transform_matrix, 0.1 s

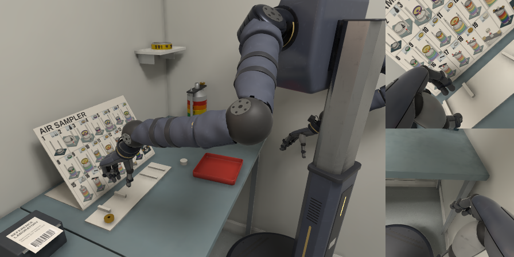R 150 -201 -13, -7 37 -93, 100 -3 -8, 96, tips 15 -12 123, 21 106 124, 4 106 125, -13 107 122, -28 104 102. L 271 596 101, -1 -1 -100, -95 -32 1, 41, tips 15 -19 124, 24 -75 125, 6 -75 125, -10 -40 66, -21 -39 60. Camera -404 827 572, 73 -56 -40, -61 -79 -1
right matrix: 0.054 0.996 -0.068 0.150 0.928 -0.025 0.371 -0.201 0.368 -0.083 -0.926 -0.013; gripper: 0.096; thumb: 0.015 -0.012 0.123; index: 0.021 0.106 0.124; middle: 0.004 0.106 0.125; ring: -0.013 0.107 0.122; little: -0.028 0.104 0.102
left matrix: 0.324 -0.946 -0.006 0.271 -0.946 -0.324 -0.008 0.596 0.006 0.009 -1.000 0.101; gripper: 0.041; thumb: 0.015 -0.019 0.124; index: 0.024 -0.075 0.125; middle: 0.006 -0.075 0.125; ring: -0.010 -0.040 0.066; little: -0.021 -0.039 0.060

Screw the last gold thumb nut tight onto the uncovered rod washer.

left matrix: 0.402 -0.916 -0.006 0.245 -0.916 -0.402 -0.005 0.638 0.003 0.008 -1.000 0.084; middle: 0.006 -0.076 0.125; little: -0.021 -0.039 0.059
